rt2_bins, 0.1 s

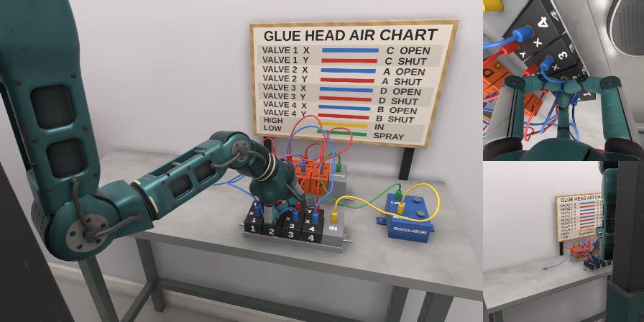R 391 -154 61, 31 3 -95, -52 84 -15, 9, tips 0 -13 137, 9 5 133, -13 7 137. Base. Camera -189 -326 534, 80 35 -48, 37 -93 -5

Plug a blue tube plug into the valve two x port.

0 128 128 128 128 128 128 222 128 127 128 129 129 128 126 129 129 128 128 128
